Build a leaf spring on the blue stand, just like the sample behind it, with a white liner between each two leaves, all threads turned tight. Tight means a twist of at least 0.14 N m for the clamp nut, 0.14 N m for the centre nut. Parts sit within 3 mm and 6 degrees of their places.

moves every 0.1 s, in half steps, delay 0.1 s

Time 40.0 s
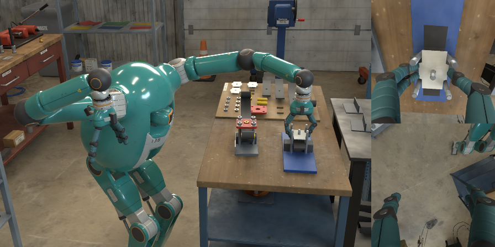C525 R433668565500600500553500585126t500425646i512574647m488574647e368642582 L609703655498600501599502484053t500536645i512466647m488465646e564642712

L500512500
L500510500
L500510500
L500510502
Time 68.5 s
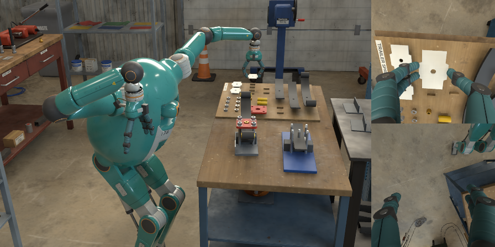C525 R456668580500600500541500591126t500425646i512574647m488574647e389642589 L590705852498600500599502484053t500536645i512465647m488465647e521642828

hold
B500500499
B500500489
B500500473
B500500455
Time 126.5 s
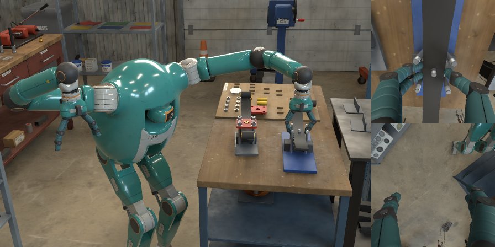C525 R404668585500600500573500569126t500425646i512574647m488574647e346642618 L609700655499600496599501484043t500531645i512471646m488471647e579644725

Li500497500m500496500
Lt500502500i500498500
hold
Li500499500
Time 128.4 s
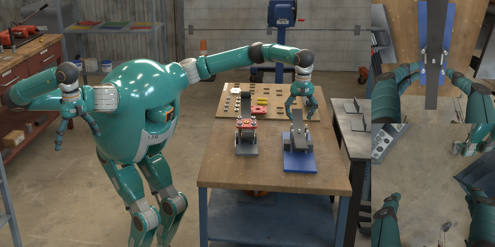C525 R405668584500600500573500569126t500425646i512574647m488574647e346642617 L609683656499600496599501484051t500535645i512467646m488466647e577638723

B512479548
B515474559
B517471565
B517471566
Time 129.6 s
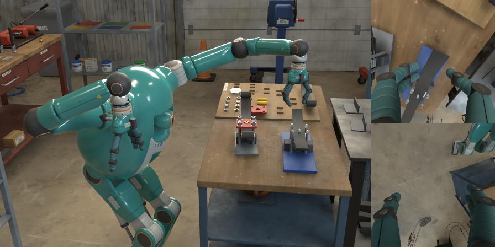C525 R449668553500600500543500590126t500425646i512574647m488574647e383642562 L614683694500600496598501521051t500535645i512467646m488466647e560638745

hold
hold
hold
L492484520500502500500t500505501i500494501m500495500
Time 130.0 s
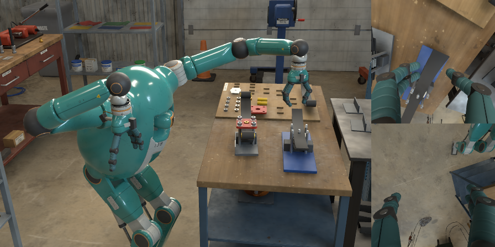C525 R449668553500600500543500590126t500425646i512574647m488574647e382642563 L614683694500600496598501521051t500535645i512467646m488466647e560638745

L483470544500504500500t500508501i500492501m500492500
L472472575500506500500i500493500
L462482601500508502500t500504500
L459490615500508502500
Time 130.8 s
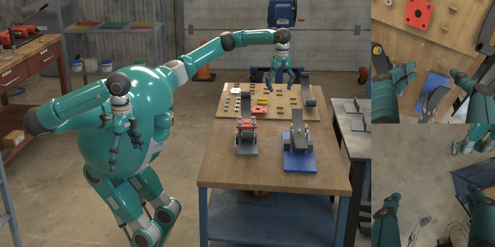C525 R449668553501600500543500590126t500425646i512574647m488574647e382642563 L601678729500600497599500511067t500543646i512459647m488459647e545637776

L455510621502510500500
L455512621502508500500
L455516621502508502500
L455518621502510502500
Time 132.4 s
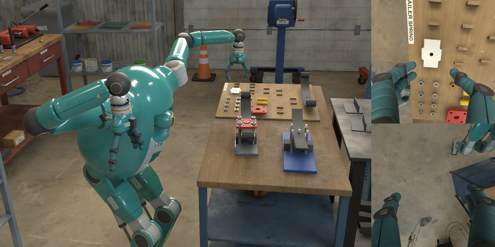C525 R449668553501600500543500590126t500425646i512574647m488574647e382642563 L564702827498600499599502485067t500543646i512459647m488458647e493644807

L494528512
L498514504
hold
hold
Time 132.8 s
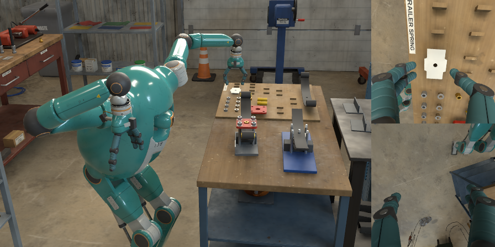C525 R449668553501600500543500590126t500425646i512574647m488574647e382642563 L562708831498600500599502484067t500543646i512459647m488458647e493645808

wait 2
L504518496e504510502
L508534492502500500500
L508538494
L502534498
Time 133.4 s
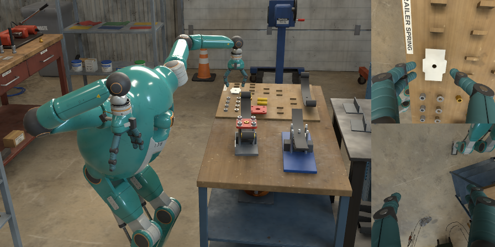C525 R449668553501600500543500590126t500425646i512574647m488574647e382642563 L563712830498600500599502484067t500543646i512459647m488458647e494646808

L500526500
L500518500
L500510500
hold
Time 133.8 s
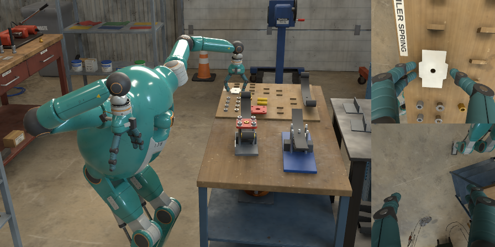C525 R449668553500600500543500590126t500425646i512574647m488574647e382642563 L564718830498600501599502484067t500543646i512459647m488458647e495647808

hold
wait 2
Lt500495500i500505500m500505500
hold
Lt500495500i500505500
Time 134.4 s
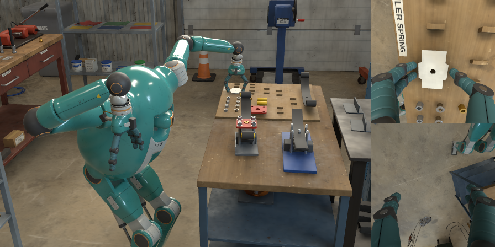C525 R449668553500600500543500590126t500425646i512574647m488574647e382642563 L564718830498600501599502484063t500540646i512461647m488460647e495647808

Lt500495500i500505500m500505500
Lt500495500i500505500m500505500
Lt500500499i500501500m500505500
Lt500497499i500502499m500502499
Lt500492498i500505499m500505499
Lt500487498i500508499m500507499
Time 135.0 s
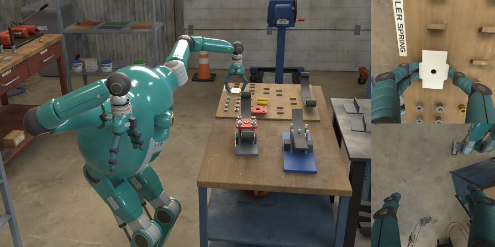C525 R449668553500600500543500590126t500425646i512574647m488574647e382642563 L564718830498600501599502484055t500537645i512465646m488465647e494647808

Lt500487498m500508499
Li500509499m500509498
hold
hold
L500472498
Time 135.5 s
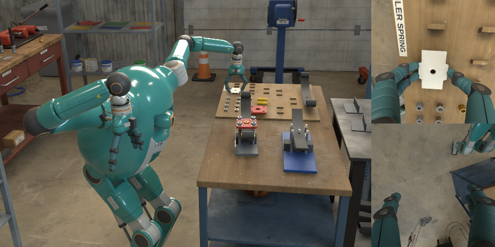C525 R449668553500600500543500590126t500425646i512574647m488574647e382642563 L564718830498600501599502484053t500535645i512465646m488465647e494647808

L502442494e496494500
L506416482e494488498
L511402466e500480496
L517400442e510480496
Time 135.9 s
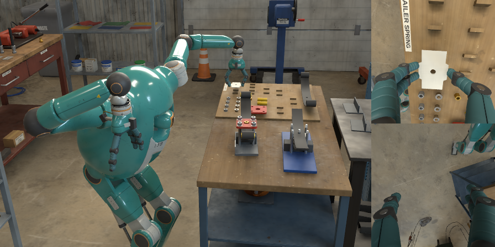C525 R449668553500600500543500590126t500425646i512574647m488574647e383642563 L564707828499600501599501484053t500535645i512465646m488465646e493645807

L524408419498500502500e520484494
L528422403e528490493
L530434395
L531444389
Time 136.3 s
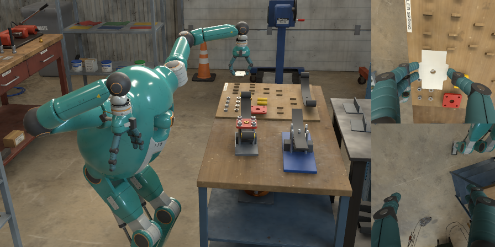C525 R449668553500600500543500590126t500425646i512574647m488574647e382642563 L568687812498600501599502484053t500535645i512465646m488465646e497641806

L531456383e546478483
L533464379
L533470377
L533476377498500500500
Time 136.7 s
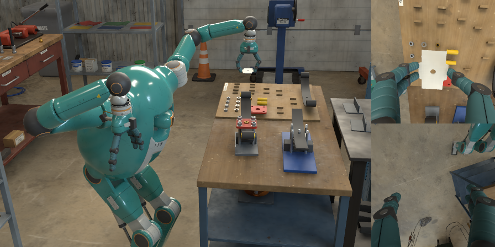C525 R449668553500600500543500590126t500425646i512574647m488574647e382642563 L575676787498600501599502484053t500535645i512465646m488465646e507638803

L533480377
L533484377
L533488377
L531492375
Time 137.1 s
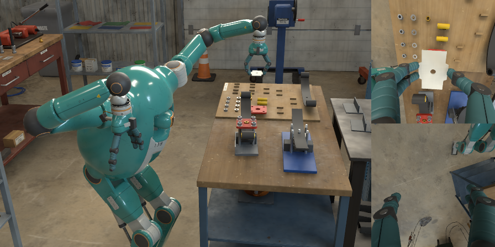C525 R449668553500600500543500590126t500425646i512574647m488574647e382642563 L582671760498600501599502484053t500535645i512465646m488465646e523637795

L533494375
L533498375e574492426
L531502377e566490422
L531502377
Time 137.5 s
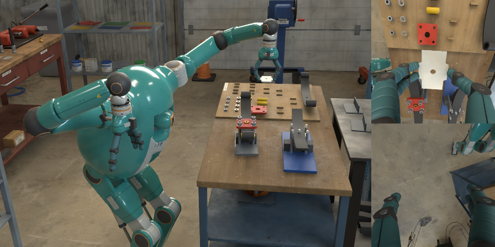C525 R449668553500600500543500590126t500425646i512574647m488574647e382642563 L589670733497600501599503484053t500535645i512465646m488465646e540637781

L533508377
L533512377
L531514377
L531518377
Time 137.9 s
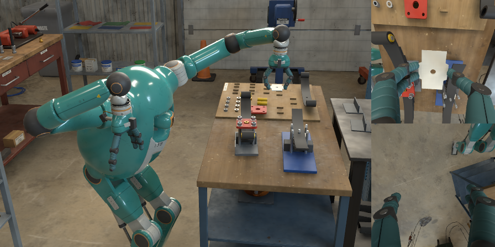C525 R449668553500600500543500590126t500425646i512574647m488574647e383642563 L596671706497600501599503484053t500535645i512465646m488465646e554636761

L531520377
L531526379
L531530383
L528536393
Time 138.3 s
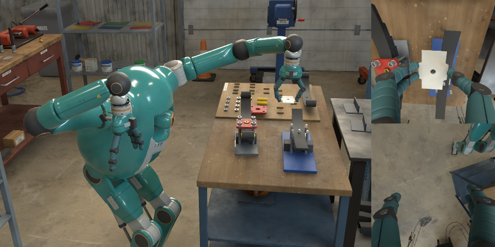C525 R449668553500600500543500590126t500425646i512574647m488574647e383642563 L603675679497600501599503484053t500535645i512465646m488465646e561638735

L524538407
L518542430500500496500
L515542452
L509536474
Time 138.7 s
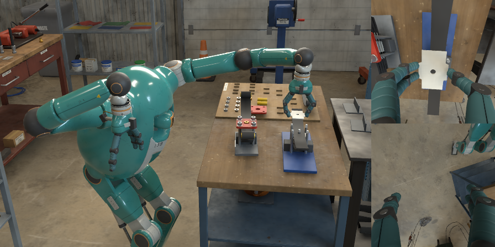C525 R449668553500600500543500590126t500425646i512574647m488574647e383642563 L608684659497600501599503484053t500535645i512465646m488465646e561642712

L504528488
L502516498
hold
hold
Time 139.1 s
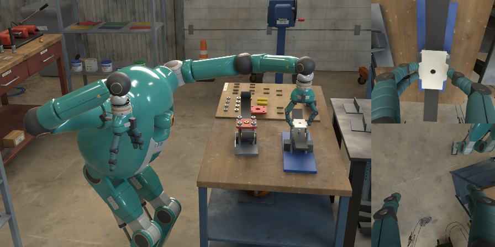C525 R449668553500600500543500590126t500425646i512574647m488574647e383642563 L610690655498600501599502484053t500535645i512465646m488465646e560645708

hold
hold
L500500498
L500500496504500502500
L498502496506500502500
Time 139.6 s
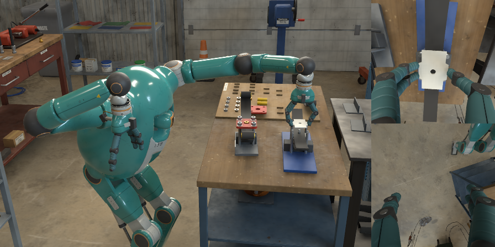C525 R449668553500600500543500590126t500425646i512574647m488574647e382642563 L610690655498600501599502484053t500535645i512465646m488465646e560645708

L498506498
L500510500
L502512502
L500512502
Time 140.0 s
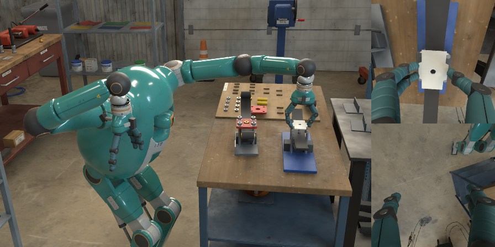C525 R449668553500600500543500590126t500425646i512574647m488574647e382642563 L610692655497600503599503484053t500535645i512465646m488465646e560646705

L500510500
L500510500
L500512500
L500512500
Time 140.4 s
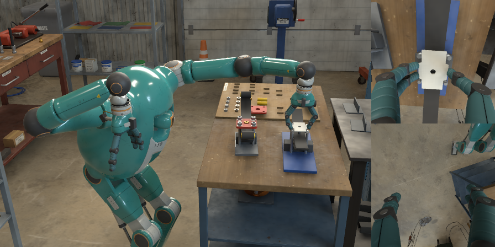C525 R449668553500600500543500590126t500425646i512574647m488574647e383642563 L610694655497600503599503484053t500535645i512465646m488465646e560647706

L500510498
L500510500
L500512500
L500512500
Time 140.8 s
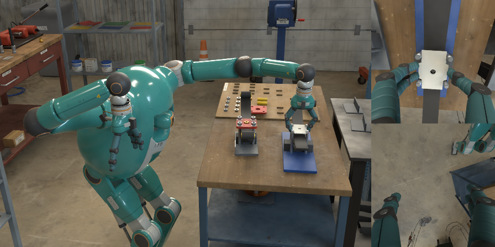C525 R449668553500600500543500590126t500425646i512574647m488574647e383642563 L610696655497600503599503484053t500535645i512465646m488465646e560648706

L500512500
L500510500
L500510500
L500512500
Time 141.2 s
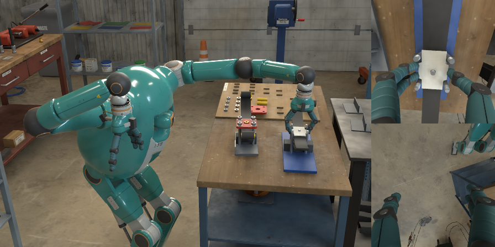C525 R449668553500600500543500590126t500425646i512574647m488574647e382642563 L610699655497600503599503484053t500535645i512465646m488465646e561649707

L500512500
L500508500
hold
hold
Lt500494499i500505499m500504499
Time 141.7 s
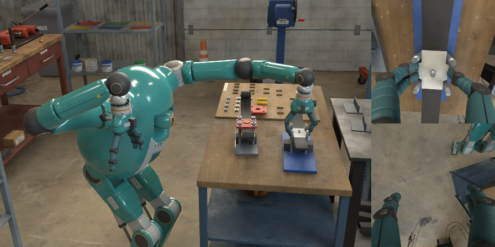C525 R449668553500600500543500590126t500425646i512574647m488574647e382642563 L610701655497600503599503484055t500536645i512464647m488464647e561650707

Lt500499500i500500501m500500501
Lt500502500i500498500m500499500
Lt500503500i500497500m500497500
Lt500504500i500496500m500496500
Lt500505500i500496500m500495500
hold
Li500498500m500498500
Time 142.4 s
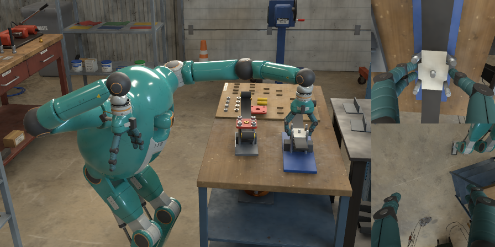C525 R449668553500600500543500590126t500425646i512574647m488574647e382642563 L610701655497600503599503484064t500541645i512460647m488460647e561651707

L500500500
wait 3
L500474500
L500448500
L498434498
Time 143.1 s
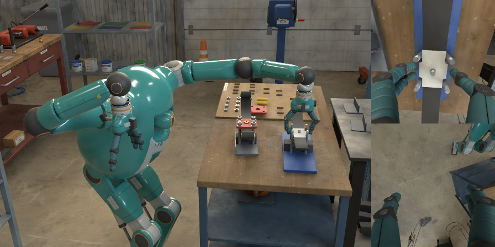C525 R449668553500600500543500590126t500425646i512574647m488574647e383642563 L610697655497600503599503484067t500542645i512459647m488459647e561650707

L498434500
L500446500
L502464500
L500482500
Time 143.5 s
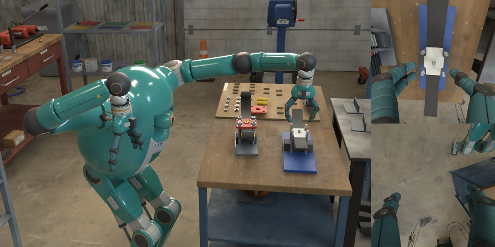C525 R449668553500600500543500590126t500425646i512574647m488574647e382642563 L609685655497600503599503484067t500542645i512459647m488459647e559643703

hold
hold
hold
B500501500
B499504501
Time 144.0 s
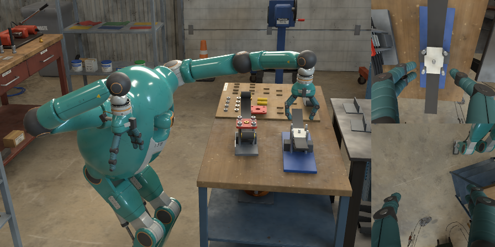C525 R449668553500600500543500590126t500425646i512574647m488574647e383642563 L609683655497600503599503484067t500542645i512459647m488459647e558642702

B498509503
B496513504
B495517505
B494521506
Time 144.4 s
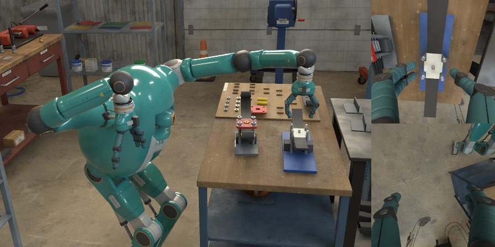C525 R451668557500600500542500591126t500425646i512574647m488574647e384642566 L611683660497600503599503485067t500542645i512459647m488459647e558642707

B494525508
B493528509
B492531510
B491533510
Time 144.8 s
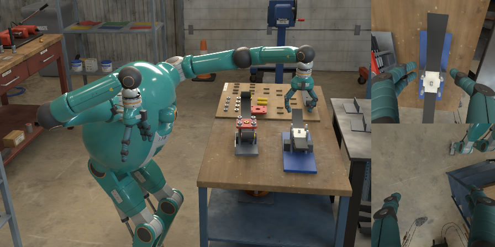C525 R457668569500600500540500592126t500425646i512574647m488574647e389642575 L613683676497600503599503487067t500542645i512459647m488459647e560642720

B491535511
B490536511
B490537512
L500500500 B490537512
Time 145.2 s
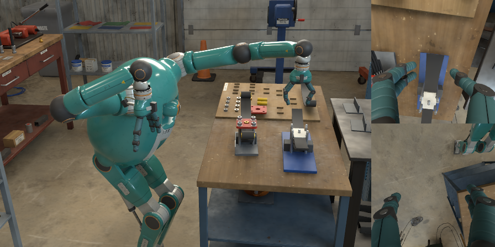C525 R463668586500600500537500593126t500425646i512574647m488574647e395642589 L616683698497600503599503490067t500542645i512459647m488459647e562642739

B490537512
B491537511
B491535511
B491533510
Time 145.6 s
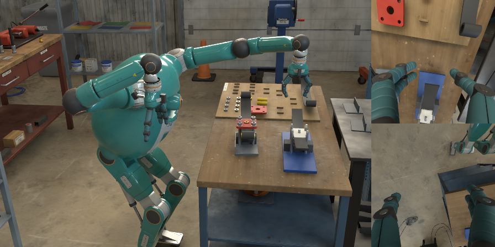C525 R470668603500600500533500594126t500425646i512574647m488574647e402642604 L619683721497600503600503494067t500542645i512459647m488459647e563642760

B492531510
B493528509
B494525508
B494521506
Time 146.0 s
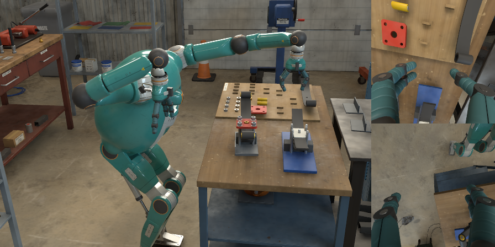C525 R475668618500600500530500595126t500425646i512574647m488574647e407642617 L621683739497600503600503497067t500542645i512459647m488459647e563642778

B495517505
B496513504
B498509503
hold
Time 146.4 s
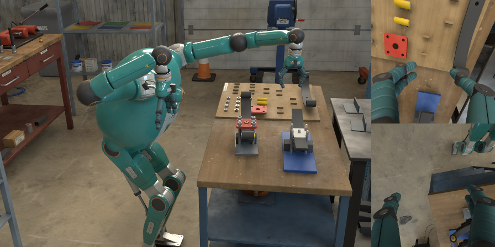C525 R477668625500600500529500596126t500425646i512574647m488574647e410642624 L621683749497600503600503498067t500542645i512459647m488459647e563642788

B500502501
B500504501
B499509502
B499514504
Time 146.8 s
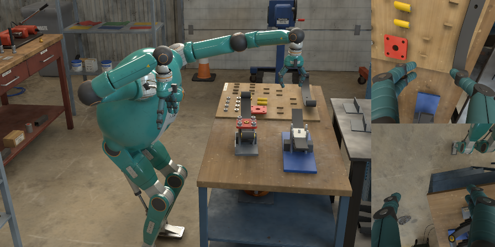C525 R478668626501600500529500596126t500425646i512574647m488574647e411642626 L621683751497600503600503499067t500542645i512459647m488459647e563642790

B499518506
B499521507
B499525507
B499528508
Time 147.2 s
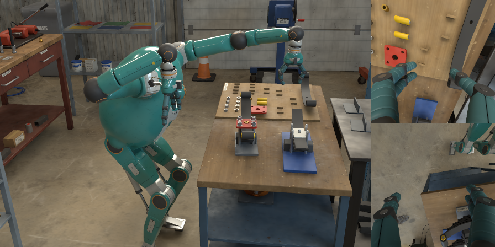C525 R482668635501600500527500596126t500425646i512574647m488574647e414642633 L623683762497600503600503500067t500542645i512459647m488459647e564642799

B499531509
B498533510
B498535511
B498536511
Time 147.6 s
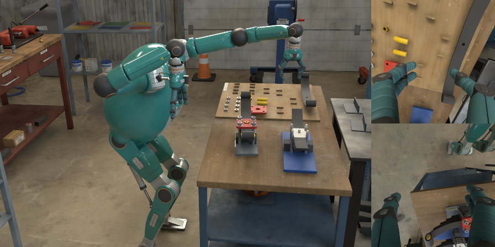C525 R489668650500600500524500597126t500425646i512574647m488574647e421642645 L627683781497600503600503503067t500542645i512459647m488459647e566642815

B498537511
B498538511
B498538511
B498537511
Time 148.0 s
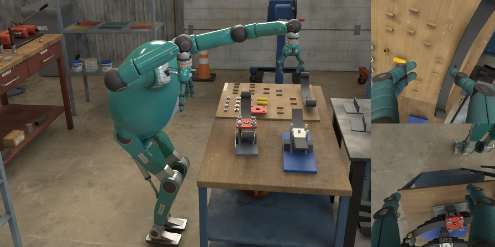C525 R497668667500600500521500598126t500425646i512574647m488574647e429642660 L629683803497600503600503507067t500542645i512459647m488459647e568642835

B499535511
B499533511
B498531510
B498529509
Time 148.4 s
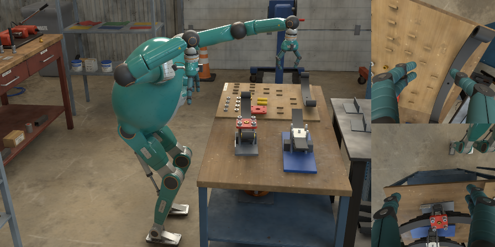C525 R504668684500600500518500598126t500425646i512574647m488574647e436642674 L632683824496600502599503510067t500542645i512459647m488459647e569642854

B499526507
B499523506
B499519506
B499515505
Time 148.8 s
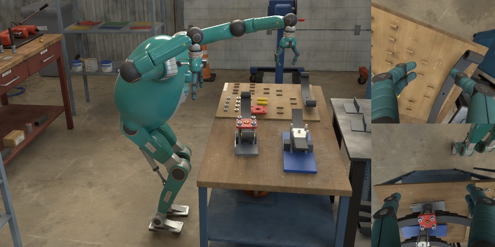C525 R508668696500600500516500599126t500425646i512574647m488574647e440642685 L633683839496600502599503512067t500542645i512459647m488459647e570642868

B500510503
B500506502
hold
hold
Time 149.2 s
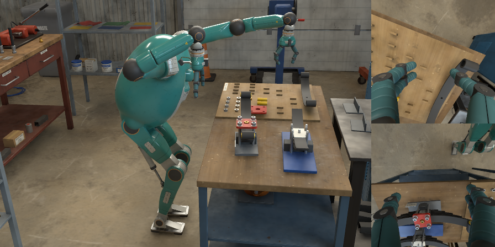C525 R509668700500600500515500599126t500425646i512574647m488574647e443642690 L633683844496600502599503513067t500542645i512459647m488459647e570642874

hold
hold
hold
R521484508500500494500t500506500i500494500m500494500e511486499 L508502502500518494500t500495500i500505500m500505500
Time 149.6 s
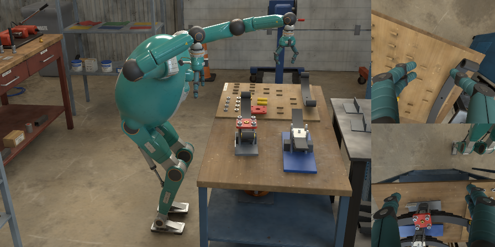C525 R509668700500600500515500599126t500425646i512574647m488574647e443642690 L633683844496600502599503513067t500542645i512459647m488459647e570642874

R544470514497500487500t500512500i500488500m500488500e523472498 L514502502499540487500
R576474525497500482500t500511500i500489500m500489500e543468493 L522504504499558481500t500495500i500505500m500505500
R600486534496500478500t500509499i500490499m500490499e566480485 L528508506501572475500t500495500i500505500m500505500
R616494539497500474500t500507500i500489500m500489500 L531508507506582471500t500495500i500505500m500505500
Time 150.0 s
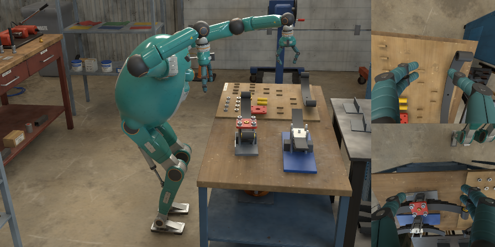C525 R521663704511599498515500599108t500437646i512562647m488562647e448637689 L637684845509600501598492480057t500537645i512464647m488463647e570642880

R622500540495502472500t500506500i500489500m500489500 L532510505511586468500t500497500i500502500m500502500
R622508540495502472500t500506500i500488500m500488500 L530510504516586465500t500489498i500509498m500509498
R622512540495500472500t500507500i500489500m500489500 L531512507520584464500t500497499i500503499m500503499
R622514540495500472500t500507500i500489500m500489500 L531514507524582465500t500491499i500508499m500508499
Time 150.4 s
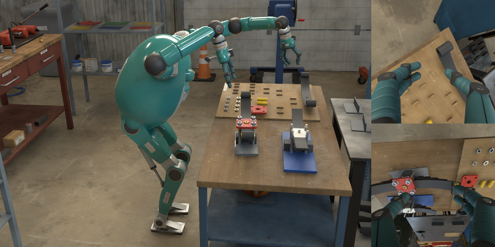C525 R548664713530595495516500599086t500445646i512548647m488548647e466636686 L644686846533594498562477425042t500529644i512470646m488470646e569643893

R622518540495500472500t500508500i500488500m500488500 L529516506529578464500t500504501i500497501m500498501
R622522538495500472500t500509500i500488500m500488500 L524516505530570467500i500497501m500497501
R622524538495500472500t500509500i500495500m500495500 L520518503529560471500
R620526540496500470500t500509500i500495500m500495500e577514513 L516516502523548475500
